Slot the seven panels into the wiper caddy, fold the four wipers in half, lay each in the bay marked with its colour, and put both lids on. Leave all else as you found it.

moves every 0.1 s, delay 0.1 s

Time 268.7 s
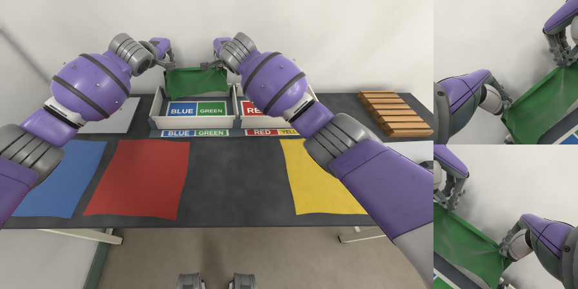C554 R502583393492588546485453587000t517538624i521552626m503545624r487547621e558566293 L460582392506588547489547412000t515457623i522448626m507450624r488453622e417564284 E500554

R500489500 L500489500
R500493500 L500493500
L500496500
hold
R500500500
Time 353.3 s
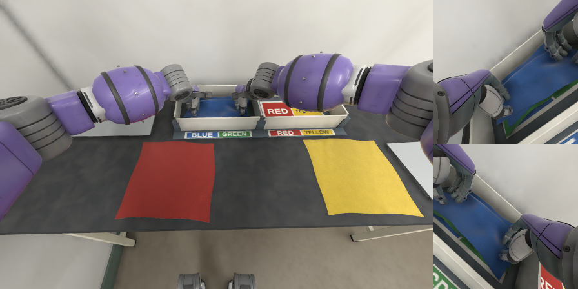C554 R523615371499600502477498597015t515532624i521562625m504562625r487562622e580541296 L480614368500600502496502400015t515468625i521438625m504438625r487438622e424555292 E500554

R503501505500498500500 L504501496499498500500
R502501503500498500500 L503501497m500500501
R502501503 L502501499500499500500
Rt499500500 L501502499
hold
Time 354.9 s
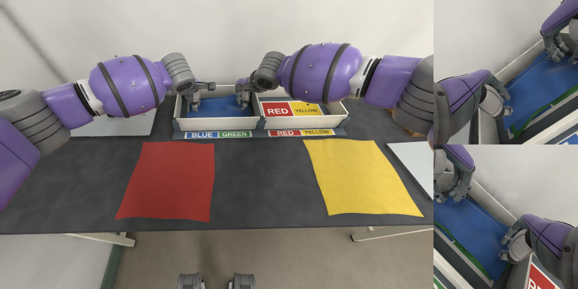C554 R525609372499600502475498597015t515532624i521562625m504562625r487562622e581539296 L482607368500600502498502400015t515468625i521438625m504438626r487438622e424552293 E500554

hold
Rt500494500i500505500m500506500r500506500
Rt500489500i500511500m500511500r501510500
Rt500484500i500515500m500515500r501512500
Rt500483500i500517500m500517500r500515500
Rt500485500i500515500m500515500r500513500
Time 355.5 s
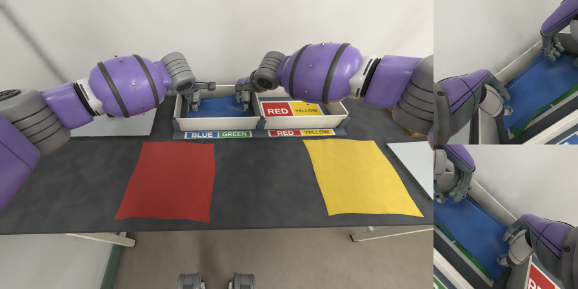C554 R525609372499600502475498597041t515519625i521575625m504575625r488573622e581539296 L482607368500600502498502400015t515468625i521438625m504439625r487438622e424552293 E500554

Rt500490500r500512500
hold
hold
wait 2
L499499501
R500500500501500500500 L499498501
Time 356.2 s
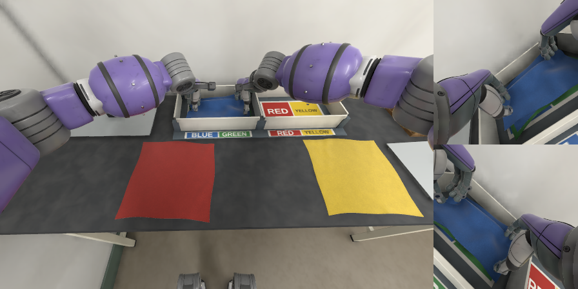C554 R525609372499600502475498597066t515506625i521587625m504587625r488588622e581539296 L482607368500600502498502400015t515468625i521438625m504439625r487438622e424552293 E500554

R501499499502500500500 L498496502500501500500
R502499498504500501500 L498494503
R502499498505500501500 L497492504500502500500
R502499497505501502500 L497491504500502500500
R501500497505501502500 L496491504500502500500
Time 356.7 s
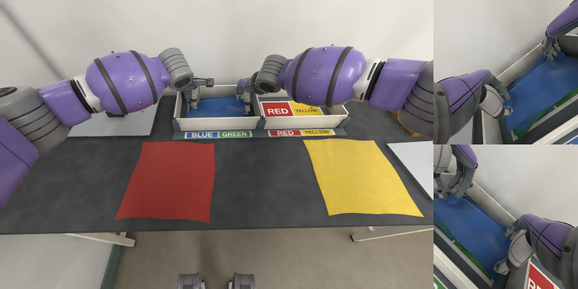C554 R525609372499600507475493596066t515506625i521587625m504587625r488588622e584539295 L481605369500600502497502400015t515468625i521438625m504439625r487438622e423551293 E500554

R502502497504500501500 L496490504500502500500
R501505498503500501500 L496490504500503500500
R501508500 L496491505
R500510500 L497494504500502500500
R500508500 L498495503
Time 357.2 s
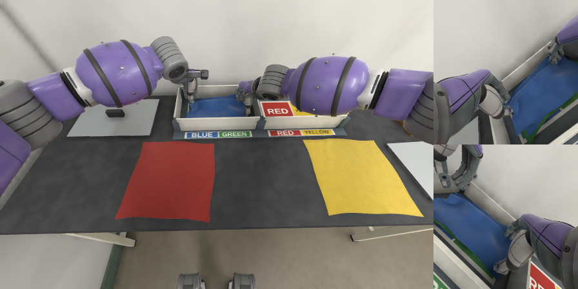C554 R526610371496599513476486596066t515506625i521587625m504587625r488588622e586542293 L479600371500600502493502400015t515468625i521438625m504439625r487438622e422548293 E500554

R500505500 L499497501
hold
hold
hold
R500501500
R500504500
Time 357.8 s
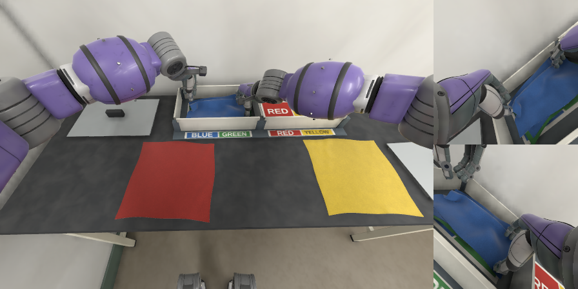C554 R526613371496599513476486596066t515506625i521587625m504587625r488588622e586544293 L479599372500600502491502400015t515468625i521438625m504439625r487438622e422548293 E500554

R500505500
R500504500
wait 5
R500501500
hold
hold
R500502500
hold
hold
hold
R501501500t501500499
R502501501
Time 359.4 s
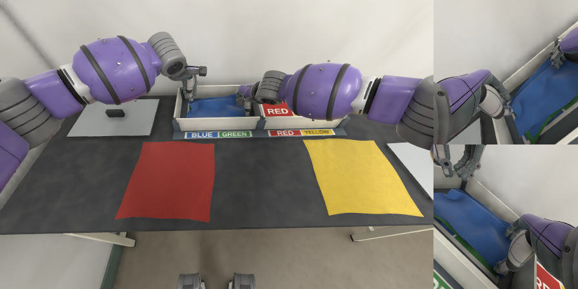C554 R526614371496599513476487596066t515506625i521587625m504587625r488588622e586544293 L479599372500600502491502400015t515468625i521438625m504439625r487438622e422548294 E500554

R503501502
R503501503
R504501503
R504501504t499500501
R504501504
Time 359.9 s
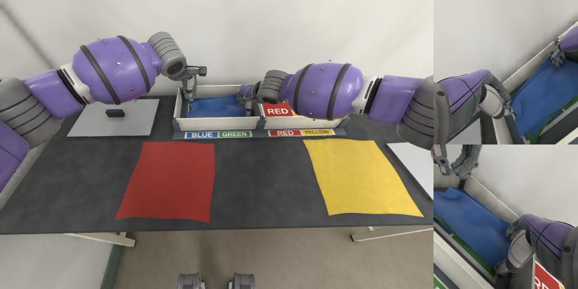C554 R527614372496599513476487596066t516506624i521587625m504587625r488588622e586544293 L479599372500600502491502400015t515468625i521438625m504439625r487438622e422548294 E500554

R504501503
R504501503
Rt499501500
R502501502t498501500
hold
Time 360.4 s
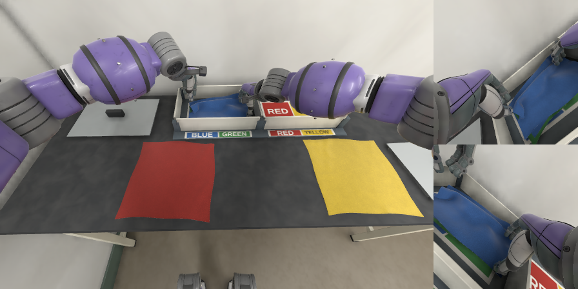C554 R529614374496599513476487596066t516506624i521587625m504587625r488588622e586544293 L479599372500600502491502400015t515468625i521438625m504439625r487438622e422548294 E500554

hold
hold
R500498500t499500500i500501500m500501500r500501500 L499498498t500505500i500495500m500495500r500495500
R500493500 L498496496t500511500i500489500m500489500r500490500e495494499
R499486500500500500500t500499500 L496492492t500515500i500485500m500485500r500486500
R498480500t501499500 L494490489t500517500i500483500m500484500r500485500
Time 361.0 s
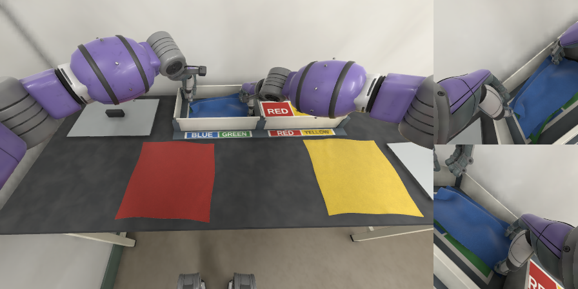C554 R529613374497599513476487596066t514506624i521588625m504588625r488588622e586543293 L478598371500600502491502400025t515473625i521433625m504434625r487433622e421547293 E500554

R498474499499501499500 L492490485t500517500i500484500m500484500r500483500
R498470498498501499500 L490492481m500489500
R495471494498501499500 L488495478499501500500
R492476489498501499500e503484500 L486499476
R487484483499502500500e502488500 L485500475
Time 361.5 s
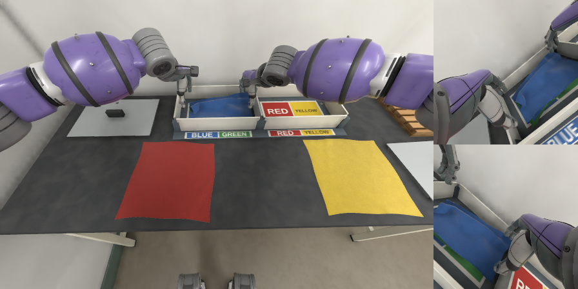C554 R528600373498599511477489597067t515506624i521588625m504588625r488588622e588537293 L474594363500600502491502400067t515494625i521413625m504413626r487412622e413545289 E500554

R485491478499502500500 L485501475
R482495473498502500500 L486500476
R481498471498502500500 L486501475499501500500
R480499471498502500500 L486500475
R481500470498502499500 L486500475e480494482
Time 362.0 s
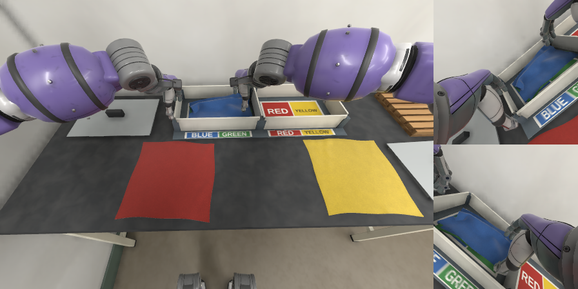C554 R520595361498600509480491598067t515506624i521588625m504588625r488588622e589533293 L467594350500600502490502401068t515495625i521412625m504412626r487411622e402545281 E500554

R481500470498502499500 L485500476
R480500470499502500500e493497504 L485500475499501500500
R480500470499502500500 L486501475
R481499471498502500500 L486500476
R480500470498502500500 L485500475
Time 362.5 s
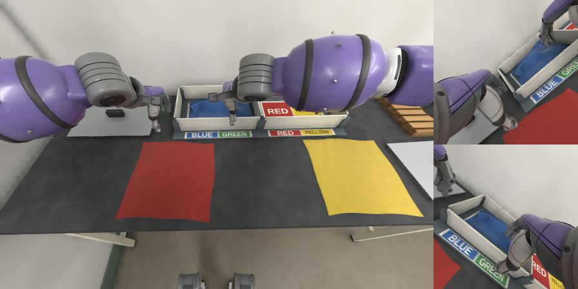C554 R510595346499600507484493598067t515506624i521588625m504588625r488588622e586533294 L459594337500600501489501401068t515495625i521412625m504412626r487411622e392543271 E500554

R481500470498502500500 L486500475
R481499470498502499500 L486501476
R480499470498502499500e481499508 L486501476499501500500
R479499470499502500500e479499508 L487503476
R480500471499502500500 L488505477
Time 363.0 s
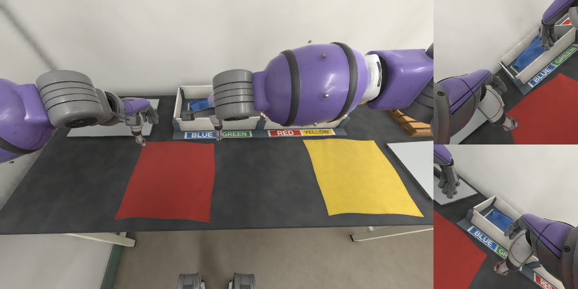C554 R500594330500600504488496599067t515506624i521588625m504588625r488588622e578534298 L452594324500600501489501401068t515495625i521412625m504412626r487411622e384541259 E500554

R482503471498502500500 L490509479
R485506474498502500500 L492512481
R487510475 L494515483
R490514478499501499500 L496517484
R493520480e486512502 L498521486
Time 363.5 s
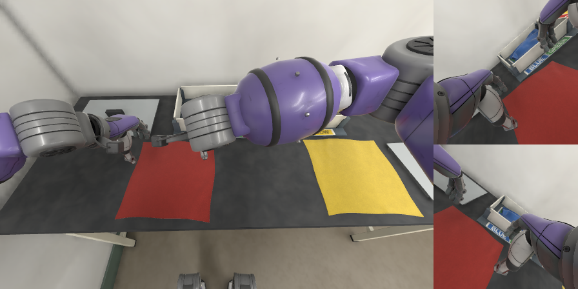C554 R492596317500600502491498600067t515506624i521588625m504588625r488588622e569538300 L447598314500600500488500401068t515495625i521412625m504412626r487411622e380540249 E500554

R496526482e489514500 L499524487
R498529484e492517499 L499525488
R499529486e494518498 L500524489
R500526488 L500521490
R501521491 L500517492
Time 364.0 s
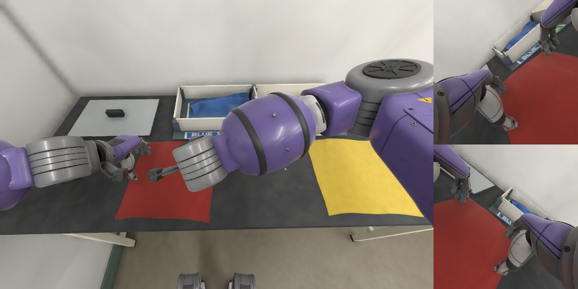C554 R490608307501600501491499600067t515506624i521588625m504588625r488588622e563546300 L446609307500600500488500401068t515495625i521412625m504412626r487411622e380543245 E500554

R501516493 L500513495
R500511495 L500509497
L500504498
R500502499
hold
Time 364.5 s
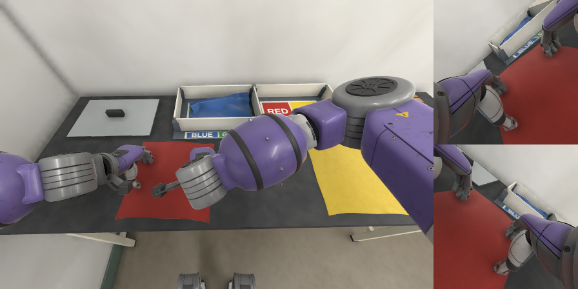C554 R490616303501600501491499600067t515506624i521588625m504588625r488588622e562551299 L447616304500600500488500401068t515495625i521412625m504412626r487411622e380545245 E500554

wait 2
R500501500 L500501500
R500503500 L500503500
R500504500 L500504500
R500504500 L500504500
L500504500m500499500
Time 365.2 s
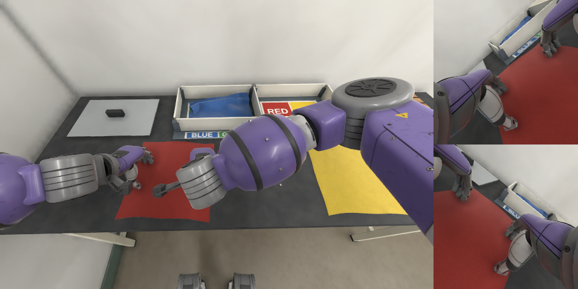C554 R490617303500600501491499600067t515505624i521588625m504588625r488588622e562551299 L447617305500600501488501401068t515495625i521412625m504413625r487411622e380545245 E500554

Lt501499500
hold
Rt501500500m501501500 L500503500t501498500
hold
Lm500498501
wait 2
Lt501497500
hold
L500503500500501500500
Lm500497501
Rm500501501 L500503500500500500500
Rt501501501 Lt501497500
hold
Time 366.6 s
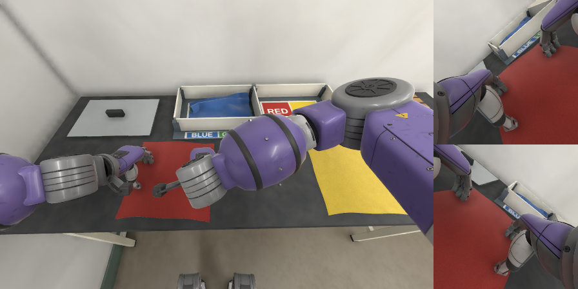C554 R490617303501600501492499600068t515505624i521588625m504588625r488588622e562551299 L447617304500600501488501401068t515495624i521412625m504412625r487411622e380545245 E500554

Lm501497500
Rt502500500
Rt501504500i500494500m500495500r500495500 Lt501492500i500505500m500505500r500505500
R500503500t500510500i500489500m500489500r500490500 Lt500488500i500511500m500511500r500511500
Rt500511500i500488500m500488500r500489500 Lt500487500i500512500m500512500r500512500
Ri500488500m500495500r500488500 Lt500499500i500512500m500512500r500512500
R501504499t501505500i500497500m500498499r500495500 Li500505500m500512500r500505500
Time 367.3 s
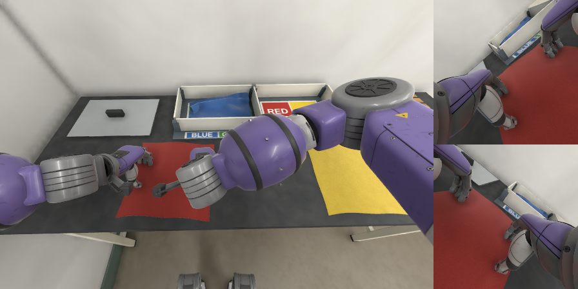C554 R490617303501600501491499600057t514508625i521578625m504582626r488579622e562551299 L447617305500600501488501401056t515491624i521421626m504418625r487421622e380546245 E500554

R501504500t502522497i500490498m500493498r500497499 Li500506500m500505500r500505500
R501504501500501500500t503536492i500484495m500488497r500499499 Lm500505500
R500503501t504541489i500481494m500487497r500497500 Lt501484499i500508498m500505498r500505500
Rt503534489i499484496m500487498r500493500 L500505499t502469495i499516496m500509497r500504500
R500501500t501513495i499490498m501490499r500490500 Lt504457489i499522493m500511496r500504500
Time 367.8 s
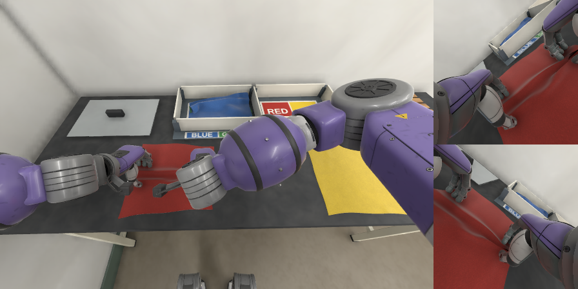C554 R490617303500600500492500600020t516532621i521561622m504572623r488573621e562552299 L447617305500600502488502401050t515492624i521427626m504426626r487429622e380546245 E500554

R500502501t500503500i500492499m500494500r500490500 L499503501t504458489i500517495m500509498r500504500
Rt500496503i500494500m500497502r500492500 Lt503477492i500511497m500509499r500507500
R500503500t499493504i500496501r500493500 Lt501493498i500507499m500507500r500508500
R501504499t499492504r500495500 L500502500t500500501i500505500m500504501r500508500
Rt499492504r500495500 L500504500t499503502i500504501m500502502r500507500
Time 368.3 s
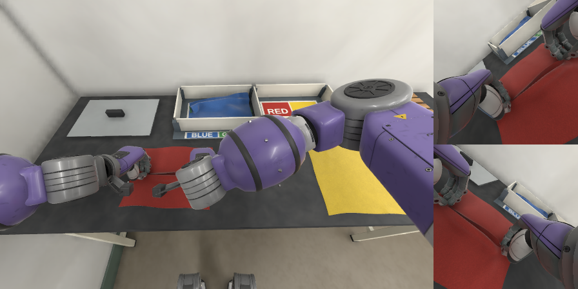C554 R489617303500600501492499600000t517544619i520555624m504560624r488559622e562552299 L447617304500600501488501401000t517459619i521445622m504442622r487439622e380546245 E500554

Rt499493503i500499501m500499501r500496500 Lt499505503i500503501r500506500
R501503499t499494502 Lt499506502i500501501r500505500
R501504499r500498500 L499504499t499504502m500500501r500504500
Rm500499500r500498500 Lt499505502i500500501
L499503498t499505502i500499501
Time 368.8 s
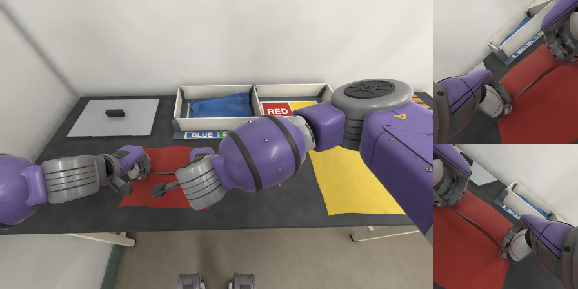C554 R489617304500600502492498600004t516537622i520553625m504559625r488553622e562552299 L447617305500600502488502401002t516463622i521448623m504445623r487448622e380546245 E500554

R501504498t499496501 Lm500500501r500502500
Li500499501
hold
hold
Lr500501499
Rt499496501
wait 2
R501503498501500500500t500505499i500497499m500498499 L499504498501500500500t500496499i500503499m500503500
R501503498504500500500t501517494i500490496m500494498 L499504498503500499500t502484494i499510496m500506498
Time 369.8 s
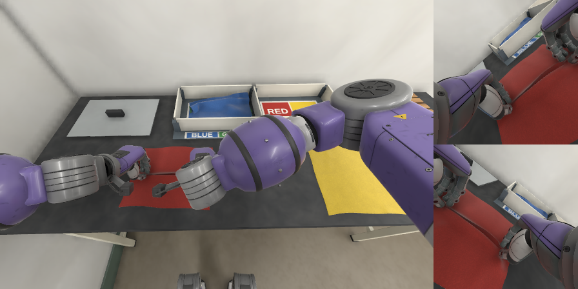C554 R489617304500600502492498600006t516535623i520553625m504558625r488552622e562552299 L447617305500600502487502401003t515465623i521449624m504446624r487452621e380546245 E500554

R501503498505500500500t503528487i499484492m500491496 L499503497504500499500t503472487i499517492m501510496
Rt503530485i499482491m501491496r500499500 L499503498t504469485i499519491m501510495
Rt503529485i497481491r500498500 Li499520490r500501500
Lt505470485i500521490m500507497
Ri498479491m500495499r500498500 Lt504469485i499522490m500508497
